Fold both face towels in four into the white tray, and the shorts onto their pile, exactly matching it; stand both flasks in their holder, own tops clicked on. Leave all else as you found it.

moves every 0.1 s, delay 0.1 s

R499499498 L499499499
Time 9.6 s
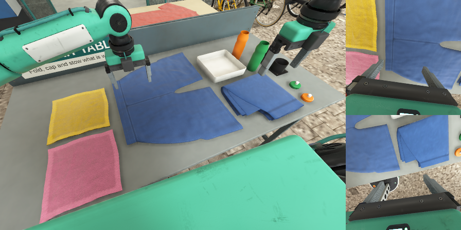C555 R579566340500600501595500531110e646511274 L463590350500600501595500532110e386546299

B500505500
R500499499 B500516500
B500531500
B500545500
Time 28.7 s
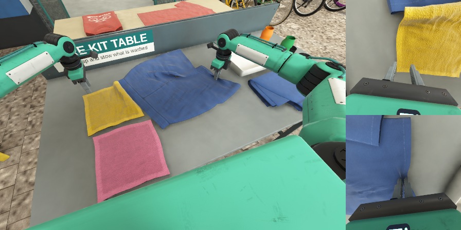C555 R561632408500600500569500572006e616572332 L398622375500600500536500407038e370561286

hold
hold
R500502498500500500490
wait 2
R501501499
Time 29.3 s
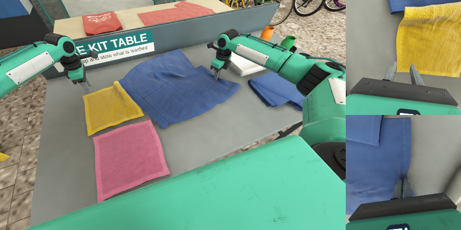C555 R561632408500600500569500572005e616572332 L398622375500600500536500407038e370561286

R504497498
R508492496500502500500
R513492493500504500500
R518494490500505500500
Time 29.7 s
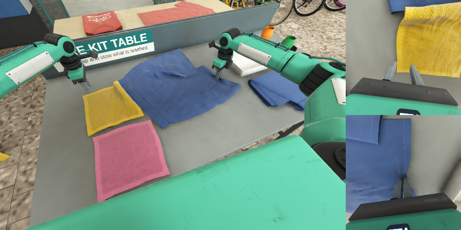C555 R564630406500600500571500570005e618571330 L398622375500600500536500407038e370561286

R520497486500505500500
R521497483500506500500
R520498480500506500500
R519498479499506500500
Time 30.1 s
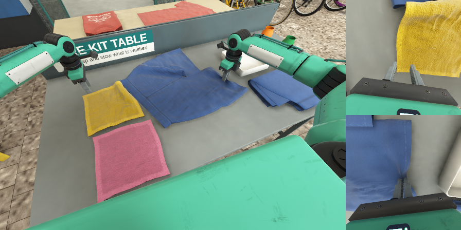C555 R573630400500600500577500564005e626569323 L398622375500600500536500407038e370561286

R517499478499506500500
R515499478500507500500
R513499478500507500500
R513499478500506500500
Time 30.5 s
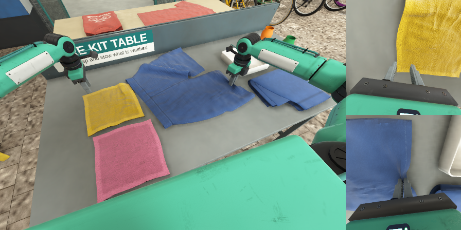C555 R580630391500600500582500557005e634567315 L398622375500600500536500407038e370561286

R513499477500506500500
R512499476500506500500
R512499476500506500500
R512499475499506500500
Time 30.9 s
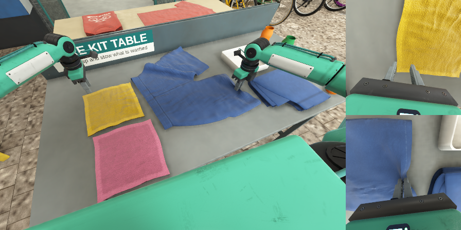C555 R585630382500600500587500549005e641564307 L398622375500600500536500407038e370561286

R511500475499506500500
R510500475500506500500
R509500477500506500500
R507499480500505500500
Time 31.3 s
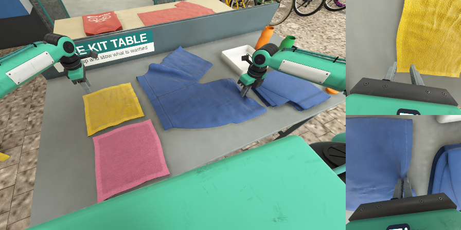C555 R590630372500600500591500541004e646560299 L398622375500600500536500407038e370561286

R505499485500503500500
R504499488500502500500
R502499493
R500499497499501500500
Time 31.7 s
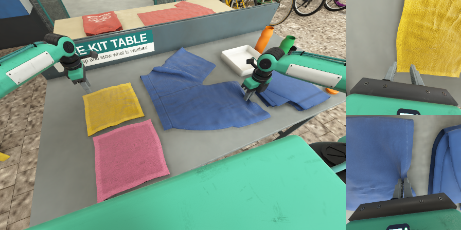C555 R591630367500600500592500539004e648557295 L398622375500600500536500407038e370561286

hold
hold
hold
hold
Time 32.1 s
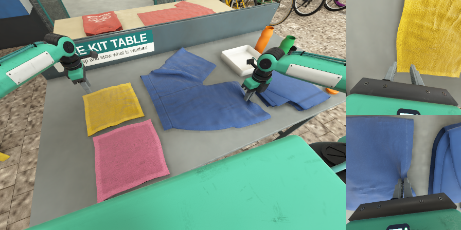C555 R591631367500600499592501538004e648557295 L398622375500600500536500407038e370561286

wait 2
R500499499501500500513
hold
R500498499
hold
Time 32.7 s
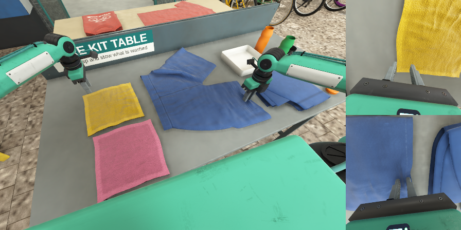C555 R591631367500600500592500538017e648557295 L398622375500600500536500407038e370561286

R499498499500500500517
hold
hold
hold
R497487500500499500500
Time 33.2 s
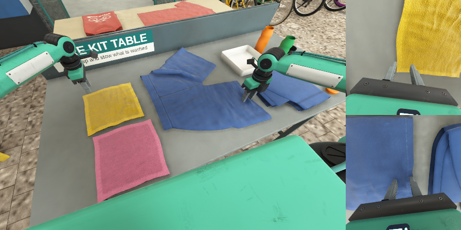C555 R591630367500600500592500538034e648557295 L398622375500600500536500407038e370561286

R494477502500496500500
R489474504500493500500
R485479505500492499500
R479486507500490499500
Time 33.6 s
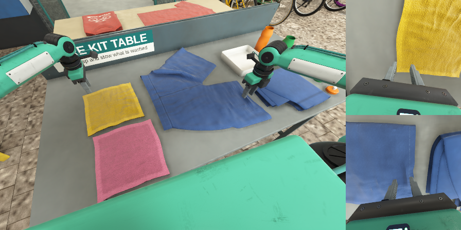C555 R588622369500600500590500545034e647558298 L398622375500600500536500407038e370561286

R475492507500488500500
R470495507500488500500e486507524
R467496507500488500500e483509526
R463496508501488500500e480511528
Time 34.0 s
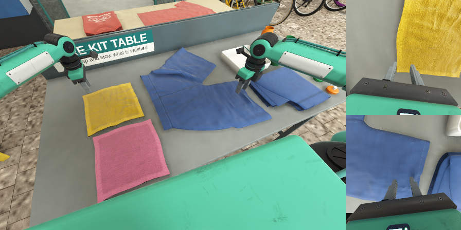C555 R577619372500600500581500559034e641561307 L398622375500600500536500407038e369561286

R460497507500488500500
R457497507500488500500
R455497507500488500500
R453498507500488500500
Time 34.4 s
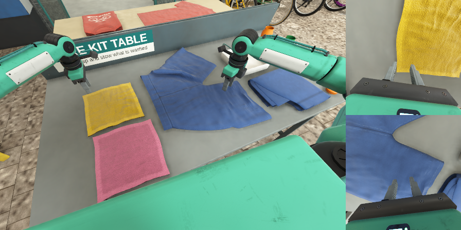C555 R560618376500600500569500572034e631566319 L398622375500600500536500407038e370561286

R452498508501488500500
R450498507501487501500
R451498507500488500500
R451498507500488500500
